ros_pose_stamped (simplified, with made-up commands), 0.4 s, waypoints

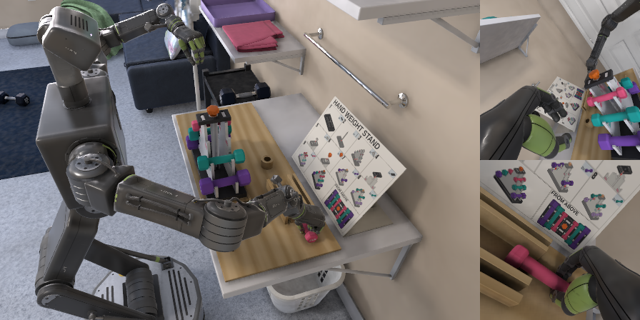R 607 -249 31, 0 0 -100, 100 -2 0, 15, tips 15 33 124, 21 63 125, 7 63 125, -9 40 58, -21 40 52. L 400 375 359, 21 -42 -88, -40 79 -47, 26, tips 14 -26 124, 23 -67 125, 6 -68 125, -10 -41 65, -22 -39 59. Base. Camera 194 -867 953, 22 72 -66, 96 -30 -1
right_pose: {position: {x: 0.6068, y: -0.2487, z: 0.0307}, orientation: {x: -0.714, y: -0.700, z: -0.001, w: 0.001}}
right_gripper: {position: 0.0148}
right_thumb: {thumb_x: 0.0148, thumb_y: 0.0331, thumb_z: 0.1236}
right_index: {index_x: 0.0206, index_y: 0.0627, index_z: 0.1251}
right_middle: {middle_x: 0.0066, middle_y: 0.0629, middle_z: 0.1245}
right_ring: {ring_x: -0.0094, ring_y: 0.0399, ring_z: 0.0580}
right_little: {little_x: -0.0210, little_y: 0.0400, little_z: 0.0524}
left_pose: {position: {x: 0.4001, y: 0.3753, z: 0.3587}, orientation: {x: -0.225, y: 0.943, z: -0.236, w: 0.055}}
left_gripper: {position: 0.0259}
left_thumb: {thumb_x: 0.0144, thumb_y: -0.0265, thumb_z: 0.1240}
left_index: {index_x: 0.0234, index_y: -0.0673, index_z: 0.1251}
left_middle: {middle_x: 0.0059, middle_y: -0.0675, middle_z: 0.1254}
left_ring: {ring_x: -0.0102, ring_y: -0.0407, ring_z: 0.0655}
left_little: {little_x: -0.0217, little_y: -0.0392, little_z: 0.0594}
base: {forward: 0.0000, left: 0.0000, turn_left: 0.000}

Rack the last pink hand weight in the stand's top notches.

right_pose: {position: {x: 0.6070, y: -0.2843, z: 0.0327}, orientation: {x: -0.715, y: -0.699, z: -0.001, w: 0.001}}
right_gripper: {position: 0.0001}
right_thumb: {thumb_x: 0.0200, thumb_y: 0.0713, thumb_z: 0.1028}
right_index: {index_x: 0.0198, index_y: 0.0404, index_z: 0.1161}
right_middle: {middle_x: 0.0052, middle_y: 0.0430, middle_z: 0.1147}
right_ring: {ring_x: -0.0104, ring_y: 0.0414, ring_z: 0.0565}
right_little: {little_x: -0.0212, little_y: 0.0413, little_z: 0.0510}
left_pose: {position: {x: 0.4000, y: 0.3756, z: 0.3588}, orientation: {x: -0.226, y: 0.943, z: -0.237, w: 0.055}}
left_gripper: {position: 0.0257}
left_thumb: {thumb_x: 0.0146, thumb_y: -0.0266, thumb_z: 0.1240}
left_middle: {middle_x: 0.0057, middle_y: -0.0676, middle_z: 0.1253}
left_ring: {ring_x: -0.0102, ring_y: -0.0408, ring_z: 0.0651}
left_little: {little_x: -0.0209, little_y: -0.0388, little_z: 0.0595}
base: {forward: -0.0001, left: 0.0002, turn_left: 0.000}
